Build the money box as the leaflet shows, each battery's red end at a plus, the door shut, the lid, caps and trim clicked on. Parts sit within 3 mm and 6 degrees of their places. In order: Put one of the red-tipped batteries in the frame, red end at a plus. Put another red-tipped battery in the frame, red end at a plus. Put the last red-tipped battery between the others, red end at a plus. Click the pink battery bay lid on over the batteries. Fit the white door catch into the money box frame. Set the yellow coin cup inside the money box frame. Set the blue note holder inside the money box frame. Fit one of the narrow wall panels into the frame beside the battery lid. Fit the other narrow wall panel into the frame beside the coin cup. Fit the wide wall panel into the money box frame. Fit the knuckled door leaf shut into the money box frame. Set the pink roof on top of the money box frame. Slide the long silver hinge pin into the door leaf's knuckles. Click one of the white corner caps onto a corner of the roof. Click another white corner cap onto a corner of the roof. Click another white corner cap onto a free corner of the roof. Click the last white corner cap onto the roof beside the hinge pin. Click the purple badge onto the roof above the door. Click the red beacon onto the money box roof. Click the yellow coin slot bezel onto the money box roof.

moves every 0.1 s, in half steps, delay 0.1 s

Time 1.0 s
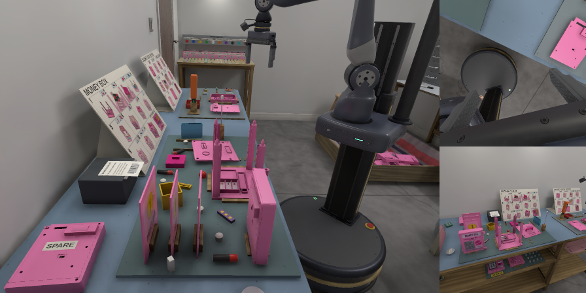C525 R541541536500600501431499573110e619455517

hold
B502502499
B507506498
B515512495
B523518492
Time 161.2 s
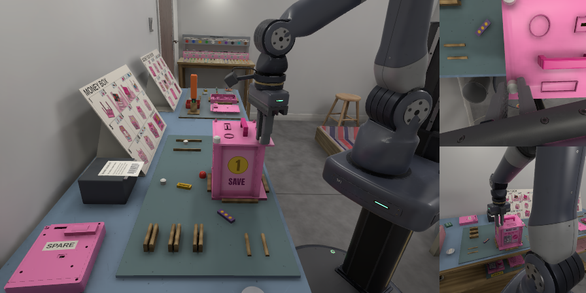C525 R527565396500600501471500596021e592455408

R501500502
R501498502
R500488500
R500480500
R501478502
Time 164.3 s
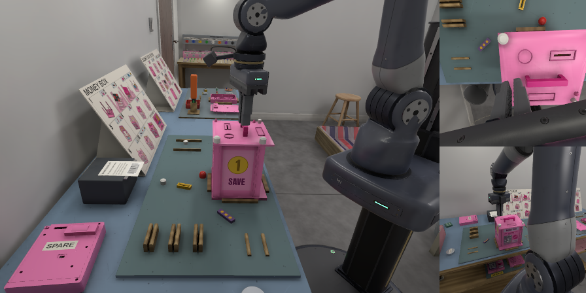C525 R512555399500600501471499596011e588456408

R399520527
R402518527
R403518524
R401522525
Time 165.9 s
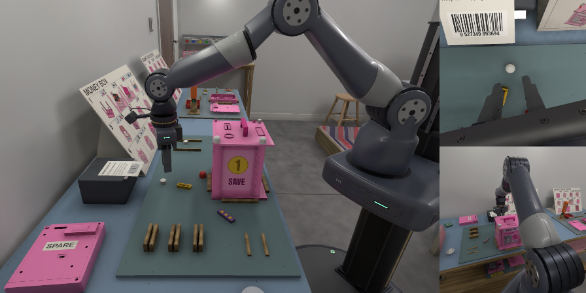C525 R464594411500600501471499596031e537493411

hold
hold
hold
R503496500
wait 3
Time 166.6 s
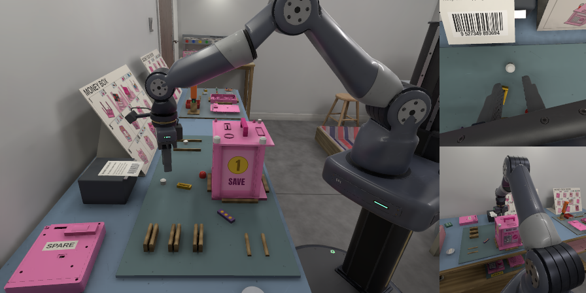C525 R465594411500600501471499596031e538492411

R493516498
R486532495
R486540495
R490540497
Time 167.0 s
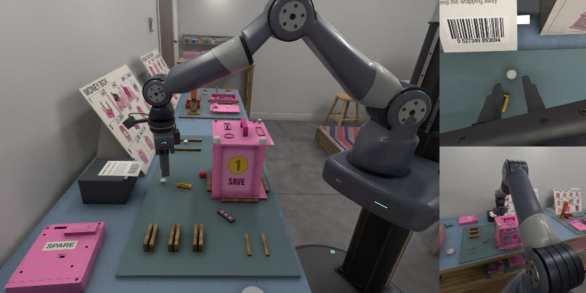C525 R462598411500600501471499596031e536496410

R494538499
R499530498
R502516499
R503504500
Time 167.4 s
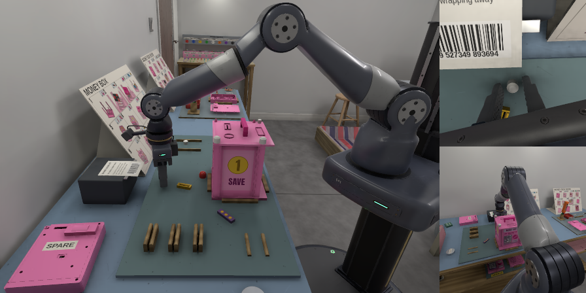C525 R461606410500600501471499596031e532501410

hold
R501498502500500500479
hold
R503498500
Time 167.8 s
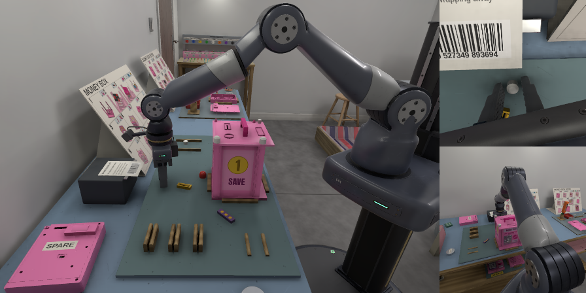C525 R461606410500600501471499596024e532502410

hold
hold
hold
R501498502500500500493
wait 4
R502498499
hold
hold
hold
R503470500
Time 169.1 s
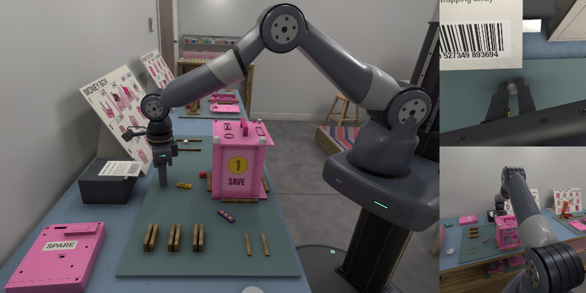C525 R461606410500600501471499596016e532502410

R503438500
R508410504
R514400509
R531396517
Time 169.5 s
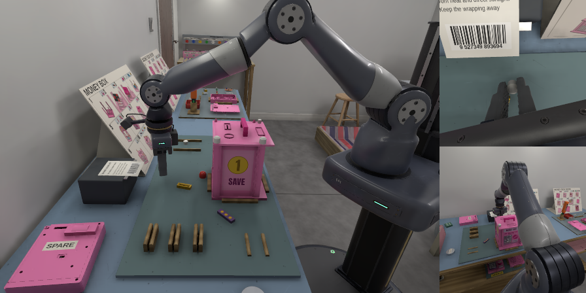C525 R462595411500600501471499596016e536495410

R547402525
R564416534
R576430540
R582436545
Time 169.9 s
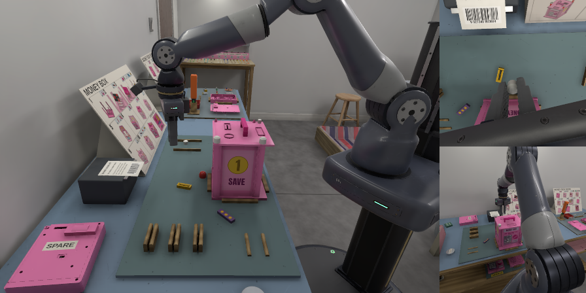C525 R471574416500600501471499596016e548480413

R584442544
R585444546
R581450544
R560480532
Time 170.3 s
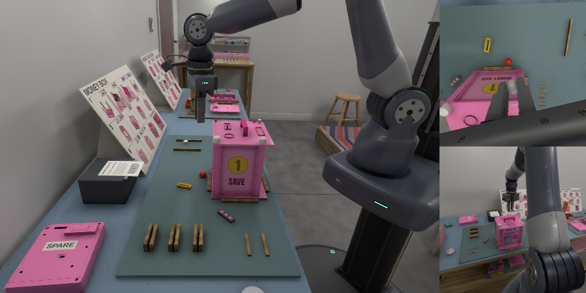C525 R489561426500600501471499596016e565466416

R536510520
R516514508
R505504504
hold
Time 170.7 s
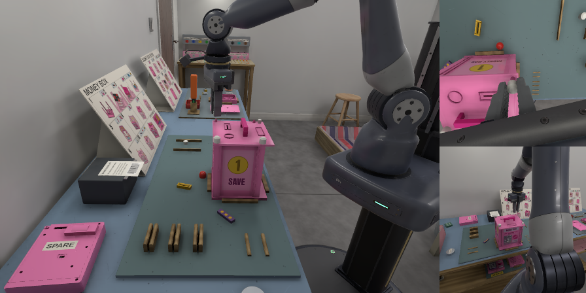C525 R498560430501600501471499596016e572462418

R500500500
hold
hold
R500500500
hold
R500500500
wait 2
R500502500
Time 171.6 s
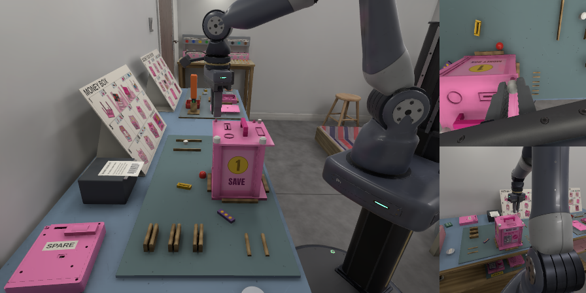C525 R498561430501600501471499596016e572463418

R500506500499500498500
R500510500
R500514500
R501516502
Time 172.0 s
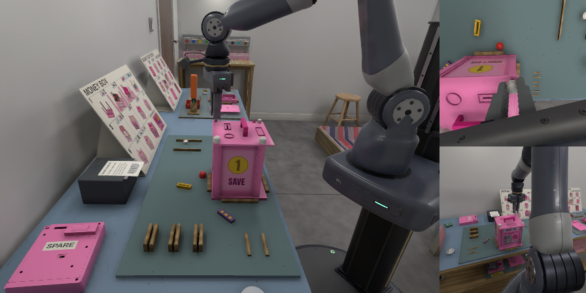C525 R498562430501600501471500596016e570463418

R501514502
R500508500
hold
hold
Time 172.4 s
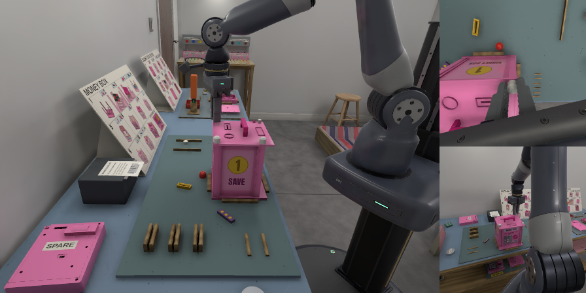C525 R498565430502600500471500596016e569464418

R500500500501500502510
R500500500501500502507
hold
hold
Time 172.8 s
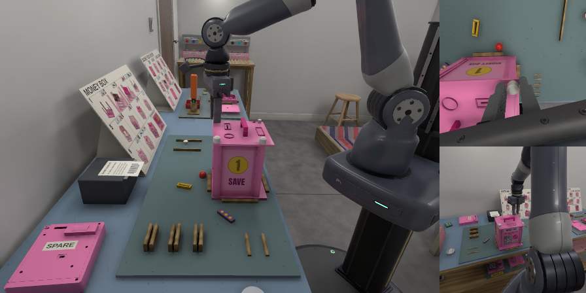C525 R498565430501600501471499596023e569464418

R501494502
R501484502
R501476502
R502478499
R500484500498500501500
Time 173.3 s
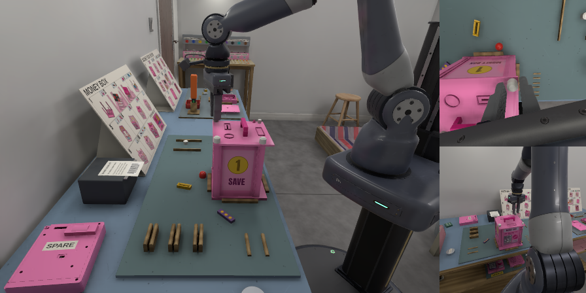C525 R498562431501600501471499596023e571463418

R500492500
hold
hold
R503500500500500500484
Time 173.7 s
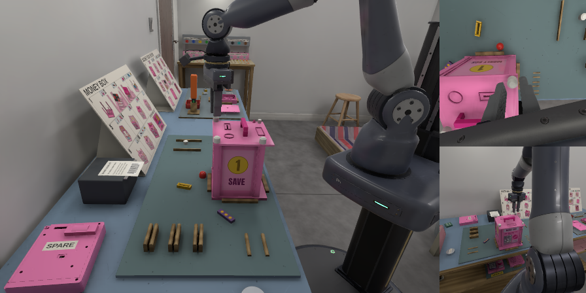C525 R498560431500600500471500596023e572463418

hold
hold
R500498500
R500502500
